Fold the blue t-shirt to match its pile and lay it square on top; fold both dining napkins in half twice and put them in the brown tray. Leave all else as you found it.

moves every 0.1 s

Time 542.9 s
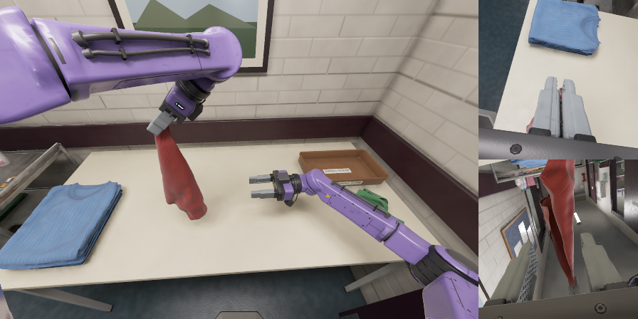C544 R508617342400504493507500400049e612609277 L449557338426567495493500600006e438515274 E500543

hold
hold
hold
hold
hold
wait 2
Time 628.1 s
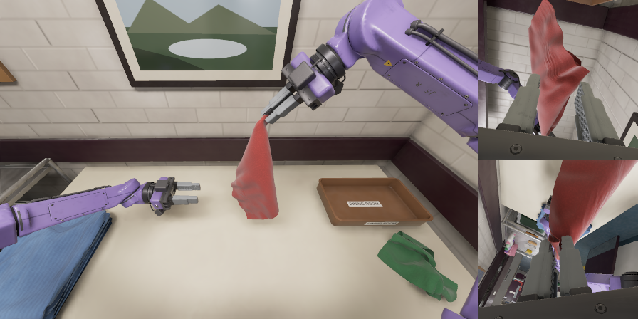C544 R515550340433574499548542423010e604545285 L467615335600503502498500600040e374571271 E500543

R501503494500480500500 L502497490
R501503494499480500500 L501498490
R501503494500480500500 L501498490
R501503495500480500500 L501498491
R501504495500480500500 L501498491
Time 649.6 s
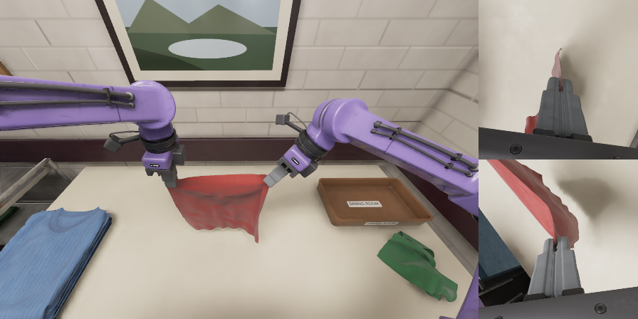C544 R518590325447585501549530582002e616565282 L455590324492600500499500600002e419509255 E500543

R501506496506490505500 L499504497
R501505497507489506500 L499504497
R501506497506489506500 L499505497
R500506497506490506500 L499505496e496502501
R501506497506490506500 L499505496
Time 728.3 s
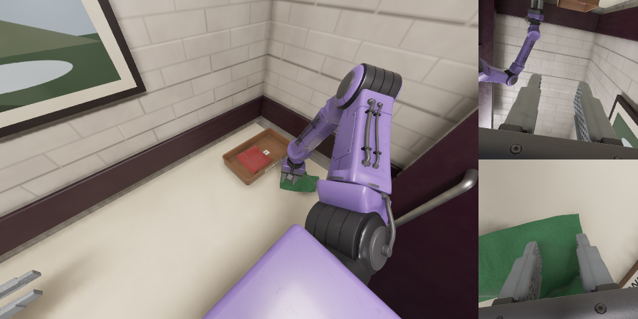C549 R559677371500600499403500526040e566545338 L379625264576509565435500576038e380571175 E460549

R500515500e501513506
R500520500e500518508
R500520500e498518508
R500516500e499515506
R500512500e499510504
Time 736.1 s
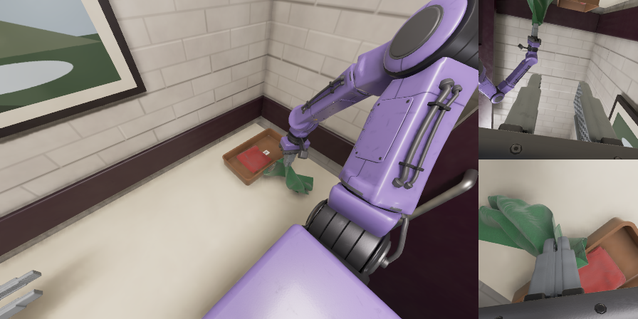C549 R549638366495600496402494482002e563517315 L379625264576509565435500576038e379571175 E460549

R471462488498481504500e464477476
R470463488498481504500e463480476
R470465488498481504500e464484476
R470467488498481504500e466487476
R471470488499481504500e466490476
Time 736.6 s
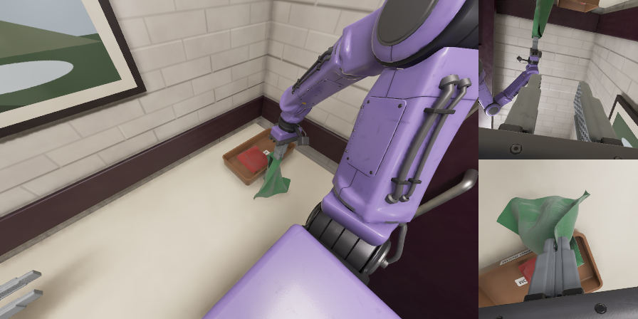C549 R534619360491599491414488451002e547508303 L379625264576509565435500576038e380571175 E460549

R471471489500481505500e466492476
R470473489500480505500e467494476
R469473490501480504500e469497476
R468475490501480504500e470499477
R468476490501481504500e472500478
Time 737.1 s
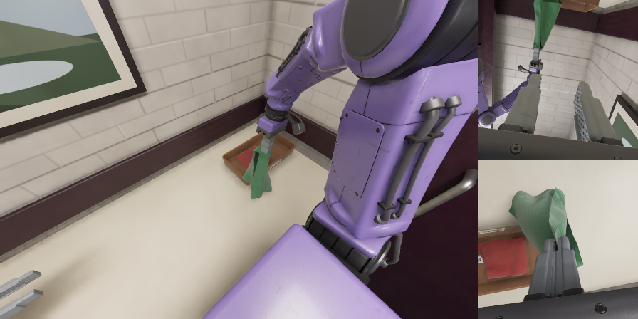C549 R520606355488599489434484426002e532505291 L379625264576509565435500576038e380571175 E460549

R468478489501481504500e474502480
R467479490501481504500e476503481
R466481490500481504500e479504483
R467484490500482504500e482504486
R478490493500487503500e489503491
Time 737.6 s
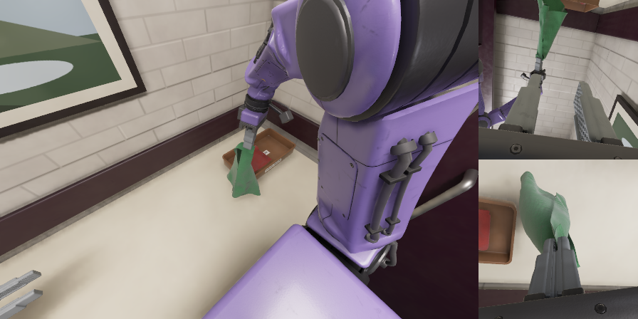C549 R505597350486598486460482410002e521506282 L379625265576509565435500576038e380571175 E460549

R490496497
hold
hold
hold
hold
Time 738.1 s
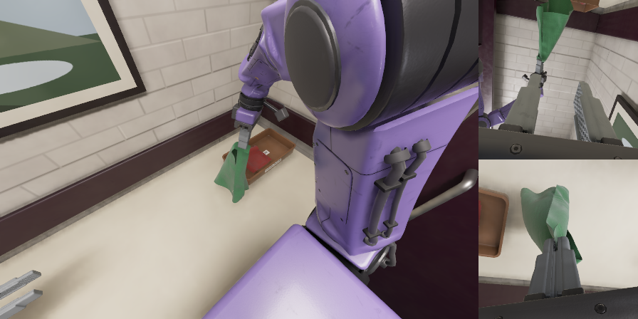C549 R502596349485598485466481408002e519506281 L379625264576509565435500576038e379571175 E460549

hold
R500499499
hold
hold
hold
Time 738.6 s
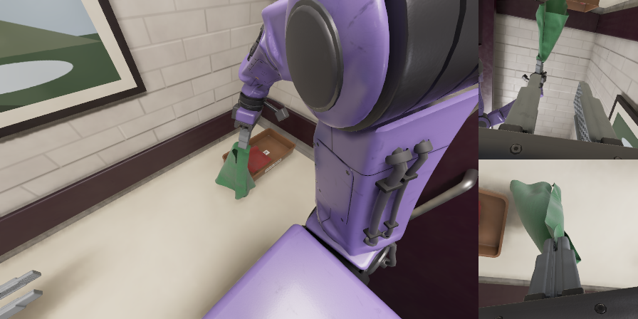C549 R502595349485598485466481408002e519506281 L379625264576509565435500576038e380571175 E460549

hold
hold
hold
hold
hold
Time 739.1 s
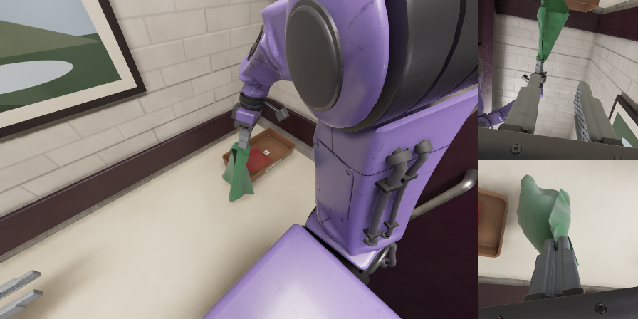C549 R502595349485598485466481408002e519506281 L379625264576509565435500576038e380571175 E460549

hold
hold
hold
hold
E510498
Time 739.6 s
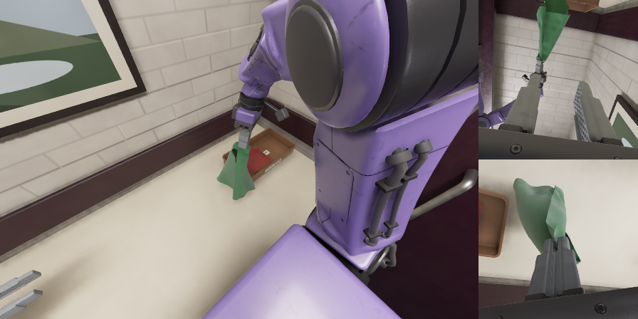C549 R502595349485598485466481408002e519506281 L379625264576509565435500576038e380571175 E460549

E535495
E569490
E600486
E617483
E617483
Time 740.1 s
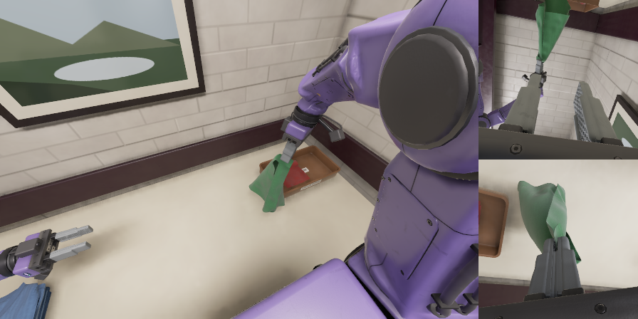C547 R542596340481598492436481425002e535507271 L398626303593509535465500594038e367572219 E480546

E597486
E564491
hold
hold
hold
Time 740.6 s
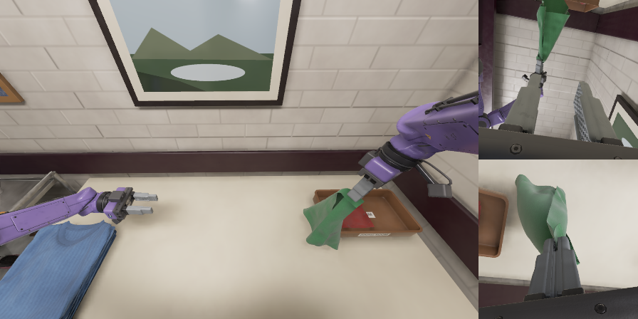C544 R576597319479598498415481451002e546508256 L428627333600509501499500600038e371573264 E500543

hold
hold
hold
hold
hold
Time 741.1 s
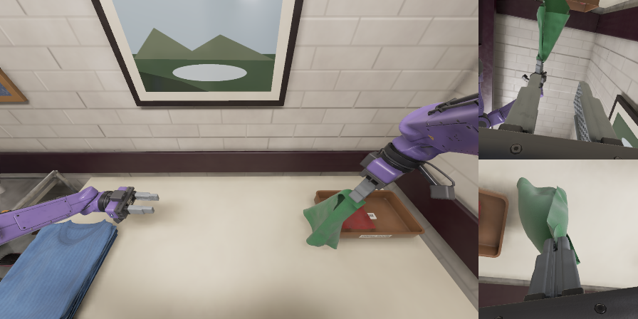C544 R577597318479598499414481452002e546508255 L428627333600509501499500600038e371573265 E500543

hold
hold
hold
hold
hold
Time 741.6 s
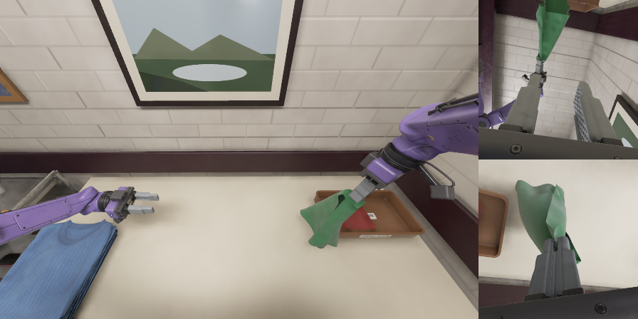C544 R577597318479598499414481452002e546508255 L428627333600509501499500600038e371573265 E500543

hold
hold
hold
hold
hold
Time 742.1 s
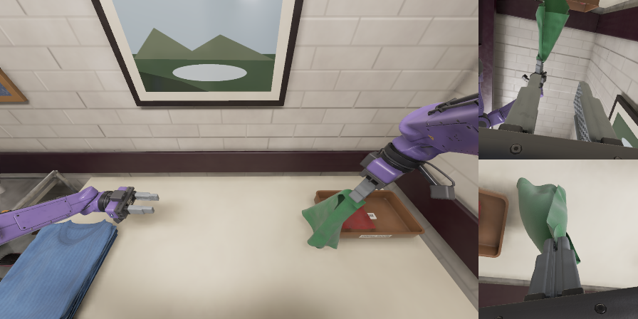C544 R577597318479598499414481452002e546508255 L428627333600509501499500600038e371573265 E500543

hold
hold
hold
hold
hold
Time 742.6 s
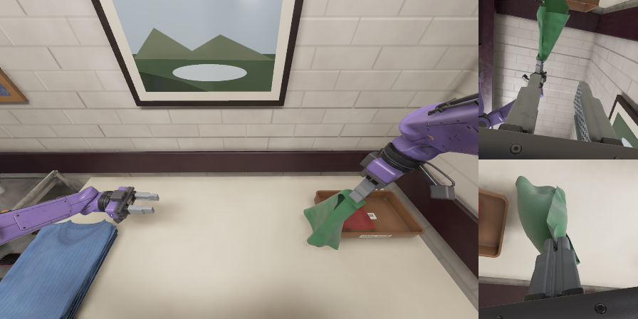C544 R577597318479598499414481452002e546508255 L428627333600509501499500600038e371573265 E500543

hold
hold
hold
hold
hold
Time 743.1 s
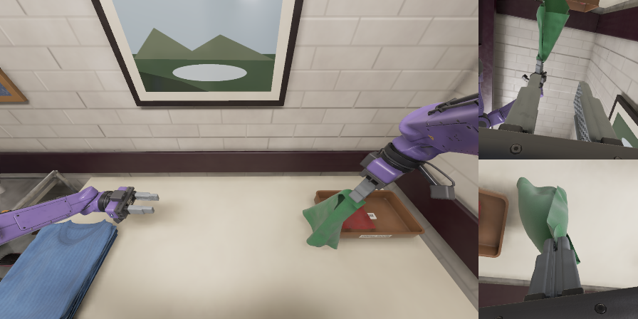C544 R577597318479598499414481452002e546508255 L428627333600509501499500600038e371573265 E500543

hold
hold
hold
hold
hold
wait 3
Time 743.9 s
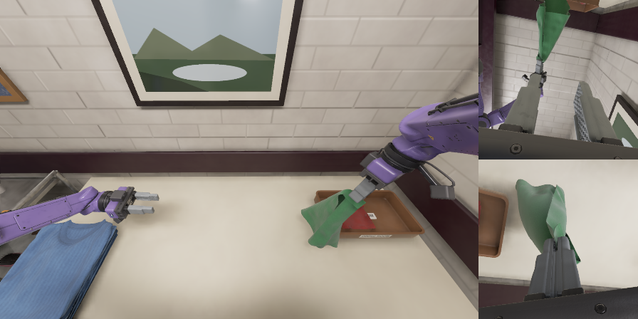C544 R577597318479598499414481452002e546508255 L428627333600509501499500600038e371573265 E500543

R498497501503496505500e503499500
R495495503506492510500e509498500
R494493504508489514500e515497500
R494493505509488515500e519497501
R494492505509488514500e522497501
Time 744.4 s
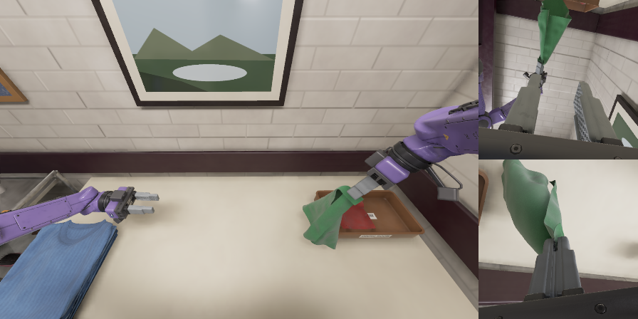C544 R574595320463593504426473438002e550507256 L428627333600509501499500600038e371573265 E500543

R494493505508488514500e525497500
R493493504508488514500e526498501
R493493504508488514500e523501504
R494492504508488514500e519502507
R494493504508488514500e516504510
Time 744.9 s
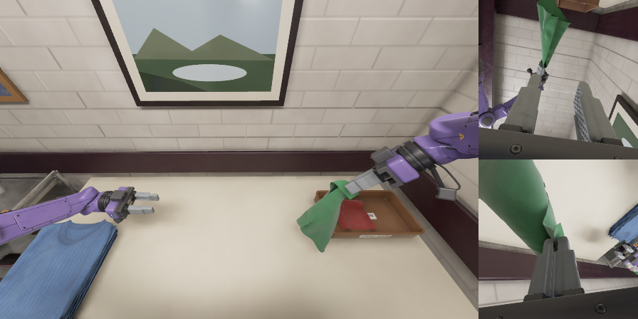C544 R571591322442581506446468422002e561507257 L428627333600509501499500600038e371573265 E500543

R493493505508488514500e515504512
R493493505508488514500e515505513
R493492505508488514500e516505513
R494492504508488514500e520506510
R494493504508488515500e526507508
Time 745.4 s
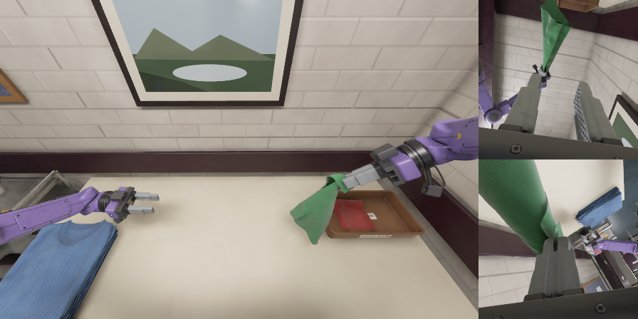C544 R568588324425566502470469410002e568509262 L428627333600509501499500600038e371573265 E500543

R494493504508489514500
R496495503505493509500
R498498501503497504500
hold
hold
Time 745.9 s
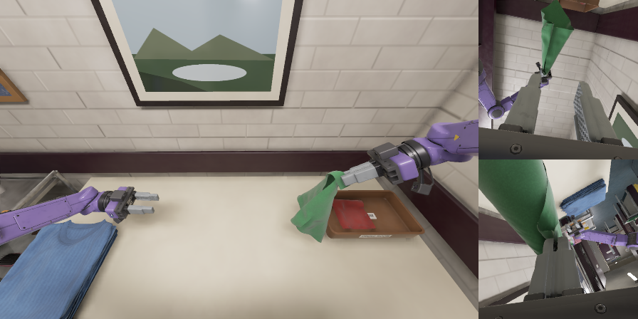C544 R567587325418557500481473406002e576511263 L428627333600509501499500600038e371573265 E500543

R500499500
hold
Re492500506
Re475502516
R500500500499500500500e461506525
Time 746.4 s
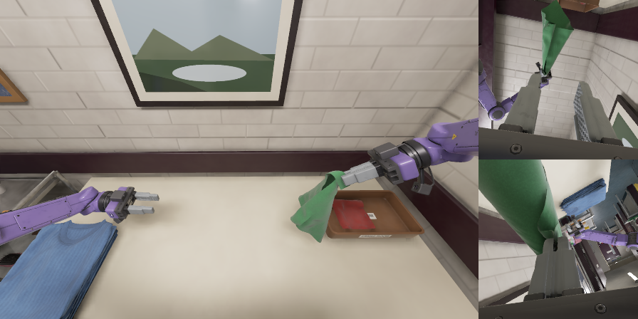C544 R567587325418557500481473406002e572511266 L428627333600509501499500600038e370573265 E500543

Re456511529
Re457515528
Re461518527
Re465520525
Re470520522
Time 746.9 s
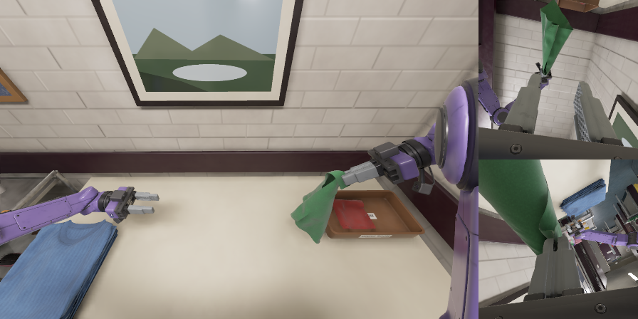C544 R567586325418557500481472406002e553518278 L428627333600509501499500600038e371573265 E500543

Re474521520
R499500500e479520517
Re485515512
hold
hold
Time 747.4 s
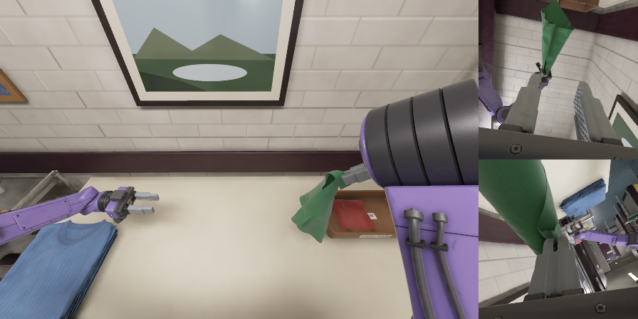C544 R567586325418557499481472406002e545525285 L428627333600509501499500600038e371573265 E500543

hold
hold
R500500500
hold
hold
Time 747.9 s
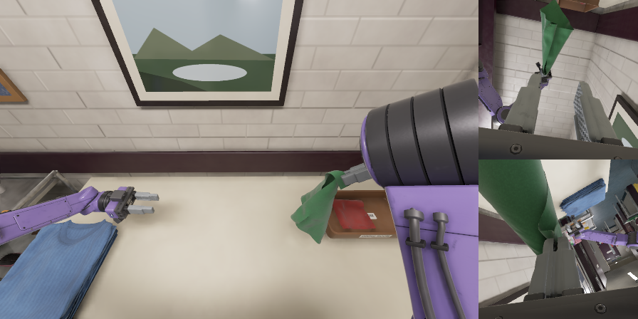C544 R567586325418557499481472406002e545525285 L428627333600509501499500600038e371573265 E500543

hold
hold
hold
hold
hold
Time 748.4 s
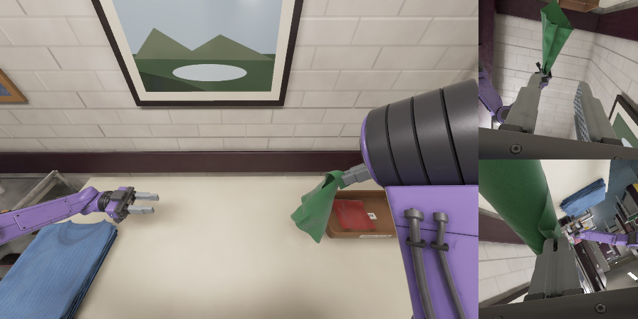C544 R567586325418557499481472406002e544525285 L428627333600509501499500600038e371573265 E500543

hold
hold
hold
hold
hold
Re503496498
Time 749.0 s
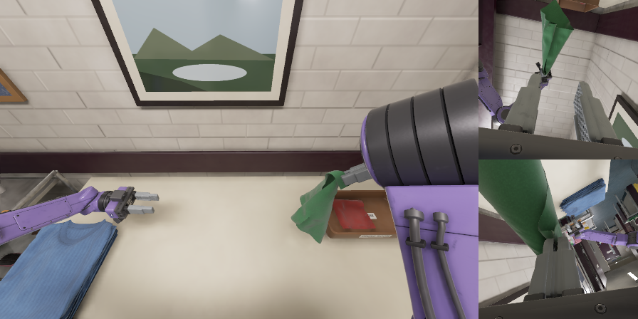C544 R567586325418557499481472406002e544525285 L428627333600509501499500600038e371573265 E500543

Re510490492
Re517484486
Re522481482
Re527479480
Re531479478
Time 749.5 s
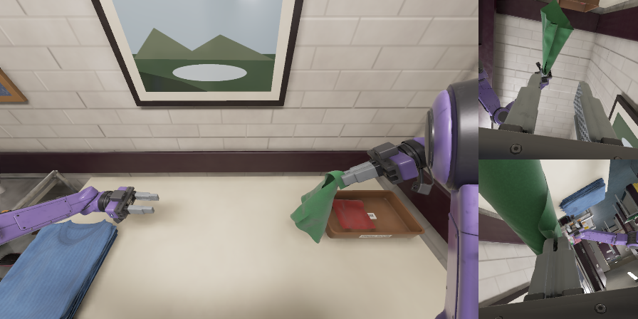C544 R567587325418557499481472406002e552519279 L428627333600509501499500600038e371573265 E500543

Re535481475
Re538484474
Re542487472
Re545490471
Re548495471
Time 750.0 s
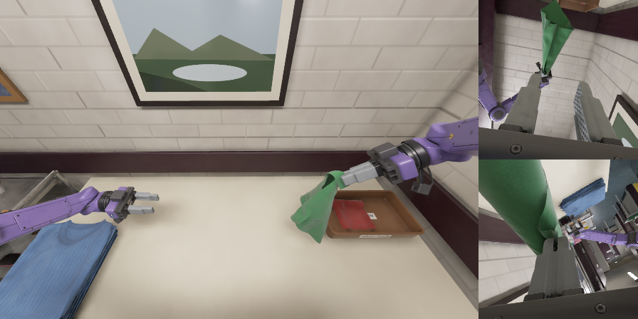C544 R567587325418557499481472406002e570512267 L428627333600509500500500600038e371573265 E500543

R500500500501499499500e548500472
R493500510503497495500e528502485
R483499523505494490500e499501503
R475499533506493486500e477500516
R471499536507492485500e468500520
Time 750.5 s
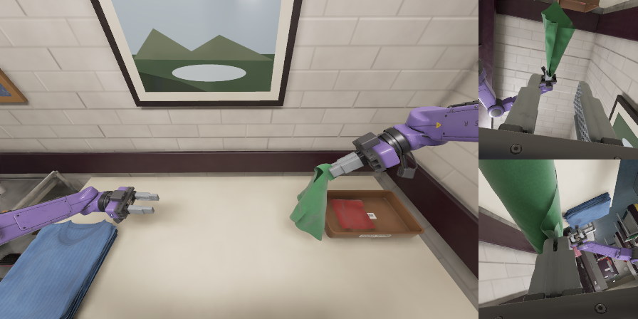C544 R560586334426567497485480403002e578512263 L428627333600509501499500600038e370573265 E500543

R471499536508492485500e467502520
R473499535508492485500e467504519
R475499535508492485500e468506519
R475499535508492486500e468508519
R473499536508492485500e470509519
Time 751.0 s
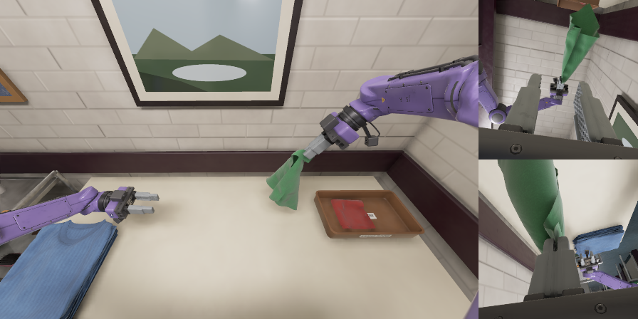C544 R548586350444583498496494400002e564514272 L428627333600509501499500600038e370573265 E500543

R473499535508492486500e475511518
R480499526506494489500
hold
hold
hold
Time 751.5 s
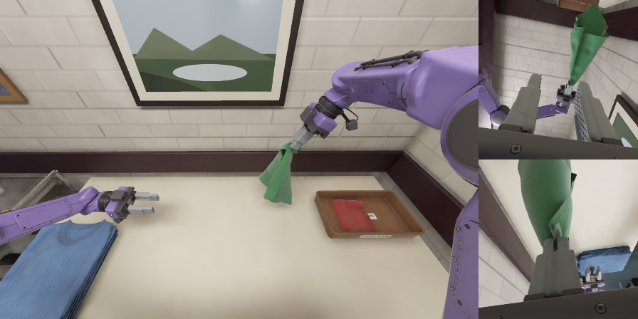C544 R542586358455589499502500400002e557517277 L428627333600509501499500600038e371573265 E500543

hold
hold
R499500500
R496502498
R491504493500499498500e501496495
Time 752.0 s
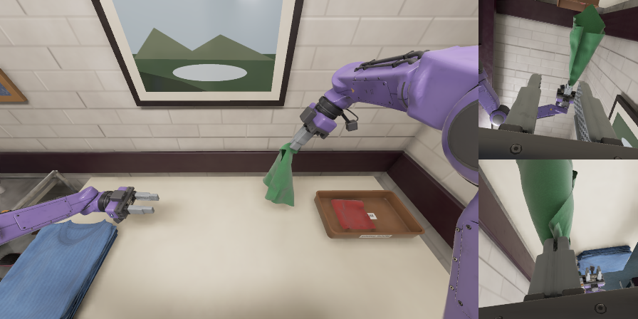C544 R542586358455589500502501400002e557517277 L428627333600509501499500600038e371573265 E500543

R484508486500497496500e502493490
R478509480500495494500e506491486
R473508476500495493500e509490484
R471504474500495492500e516491484
R472499474500495491500e523492486
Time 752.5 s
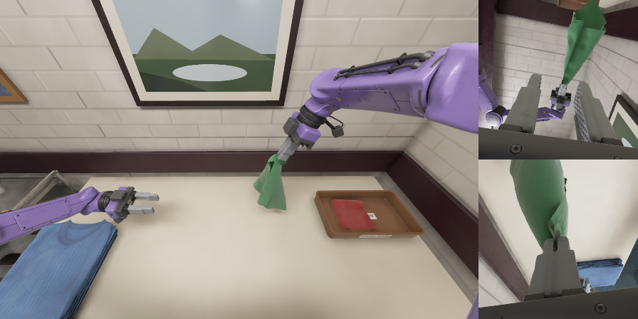C544 R530589348465593497509500400002e560513271 L428627333600509500500500600038e371573265 E500543

R474494475501495491500e530496490
R476486477501496490500e536501496
R480480480501498490500e538507503
R484473486501500490500e535512510
R488470491501502490500e529515515
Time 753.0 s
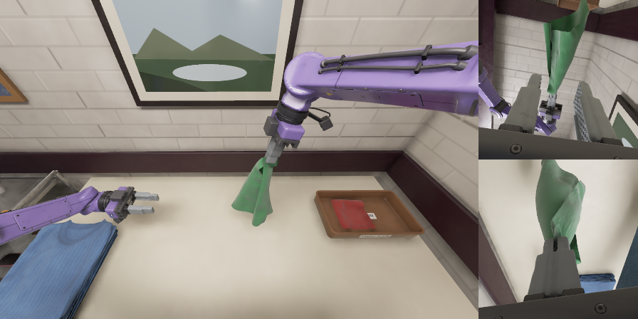C544 R520581339480598497513500401002e575514270 L428627333600509501499500600038e371573265 E500543

R492466495501504490500e521516519
R495464498501506491500e513515519
R497464500501507493500e505513517
R499468500500506494500e500510513
R500475500500505495500e497506510
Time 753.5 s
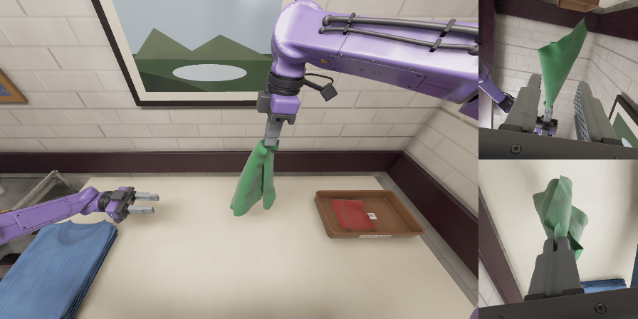C544 R518565338492600500504500400002e580520277 L428627333600509501499500600038e371573265 E500543

R501483500500504497500e496503506
R501491500e497501503
Re498501502
R500499500
hold
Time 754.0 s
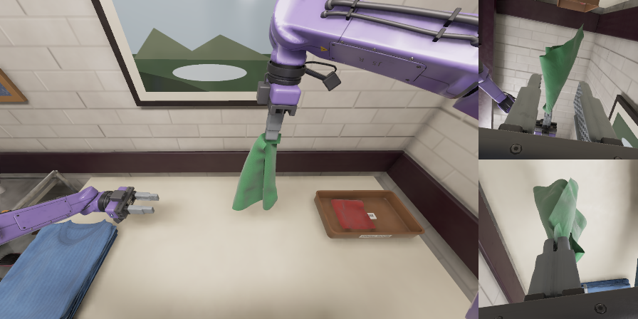C544 R518562338494600500501500400002e580521279 L428627333600509501499500600038e371573265 E500543

hold
hold
L514501501
L527501502500500499500
L538502503500500498500
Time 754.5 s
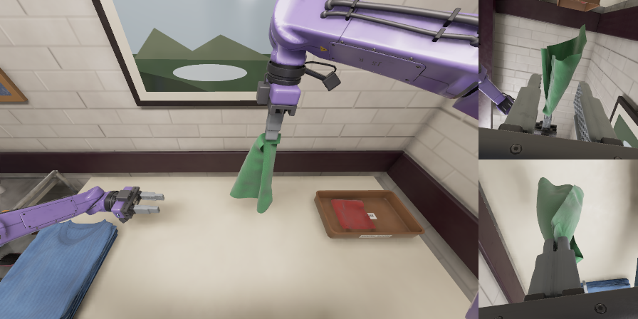C544 R518562338494600500501500400002e580521279 L435627334600508500500500600038e372572266 E500543

L538502503
L538502503500500498500
L537501503500499498500
L537502503
L537502503500499498500
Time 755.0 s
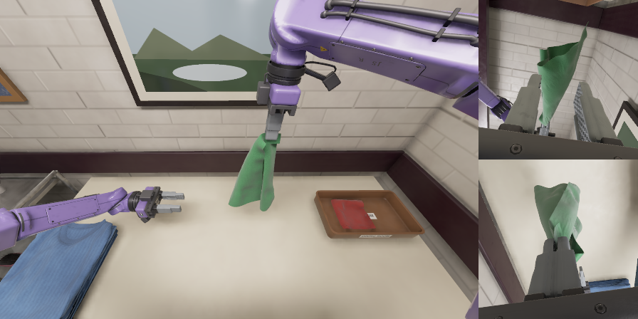C544 R518562338494600500501500400002e580521279 L452628335600505501499500600038e375572273 E500543

L538502503
L536502503
L525501502500500499500
hold
hold
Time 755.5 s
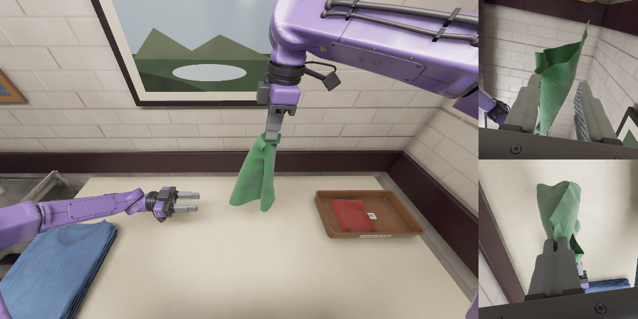C544 R518562338494600500501500400002e579521279 L464629336600503501499500600038e378573279 E500543

hold
hold
hold
hold
hold
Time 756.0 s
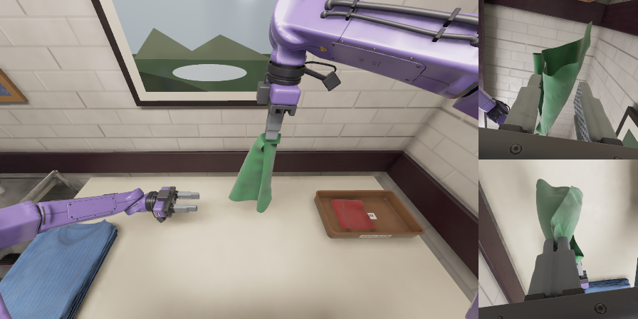C544 R518562338494600500501500400002e579521279 L463629336600503501499500600038e378573278 E500543

hold
hold
hold
hold
hold
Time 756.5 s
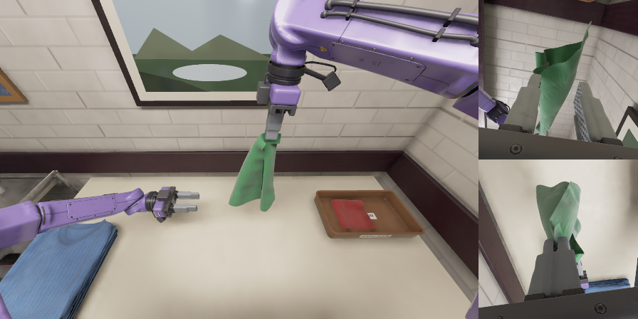C544 R518562338494600500501500400002e580521279 L463629336600503501499500600038e378573278 E500543

hold
hold
hold
hold
hold
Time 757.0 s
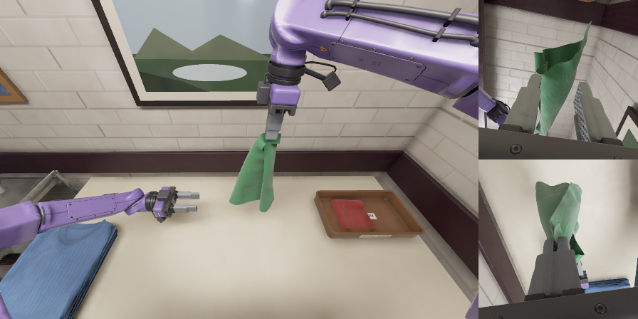C544 R518562338494600500501500400002e580521279 L463629336600503501499500600038e378573278 E500543

hold
hold
hold
hold
hold
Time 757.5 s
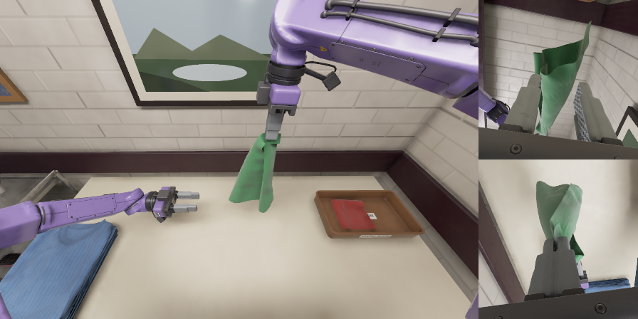C544 R518562338494600500501500400002e580521279 L463629336600503501499500600038e378573278 E500543

hold
hold
hold
hold
hold
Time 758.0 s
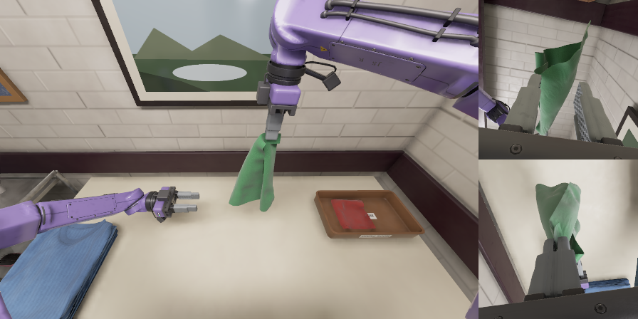C544 R518562338494600500501500400002e580521279 L463629336600503501499500600038e378573278 E500543

hold
hold
hold
hold
hold
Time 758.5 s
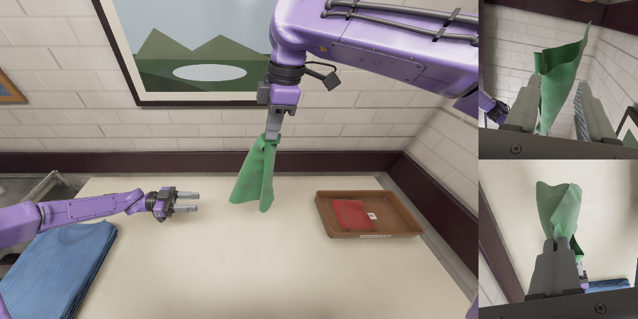C544 R518562338494600500501500400002e580521279 L463629336600503501499500600038e378573278 E500543

hold
hold
R500500502503496494500
R501500504506492489500
R500500505508489486500
R500499506508488486500
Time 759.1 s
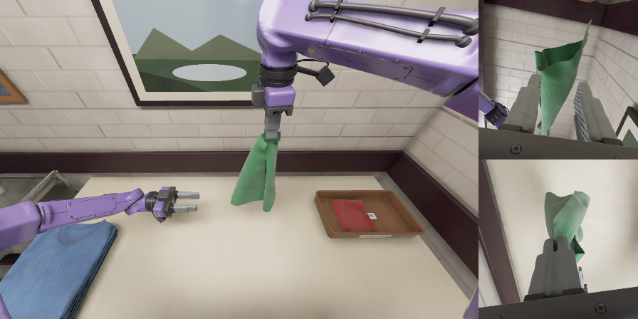C544 R519562339505600506510506401002e576520279 L463629336600503501499500600038e378573278 E500543

R501499506508488485500
R502500506509488485500
R502500506509488485500e492498500
R501500506509488486500
R501500506509489486500
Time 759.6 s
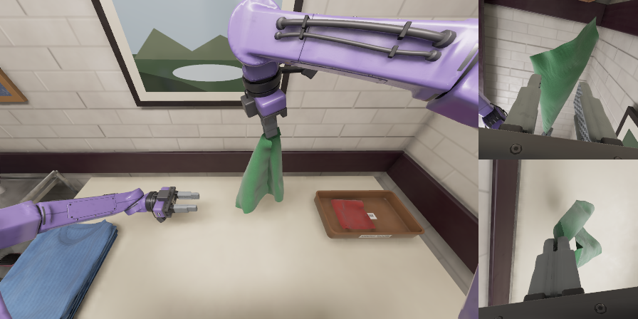C544 R519562343527593524533514407002e571519278 L463629336600503501499500600038e378573279 E500543

R501500506509488486500
R501499506509488486500
R501499506508488486500
R501500505508489486500
R501500506508489485500
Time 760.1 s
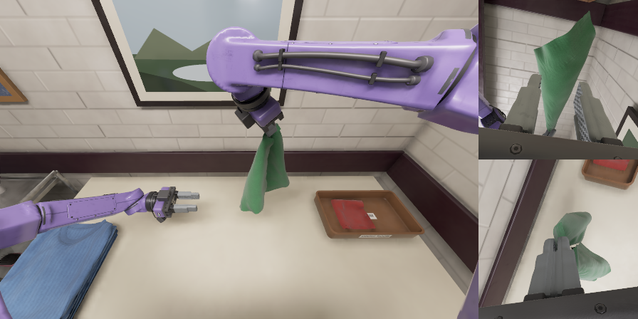C544 R520562345540581542553517417002e569518278 L463629336600503501499500600038e378573279 E500543

R501500506509488485500
R501500506509488485500e501502502
R501500505509488486500
R502500506508488486500
R502500506508488486500
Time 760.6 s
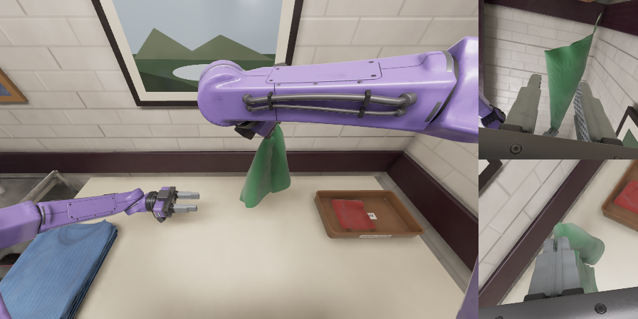C544 R520562348548564561572512431002e569518278 L463629336600503501499500600038e378573279 E500543

R501500506509489486500
R501500506509489486500
R501500506509488486500
R501500506508488486500
R501500505508489486500e507504505
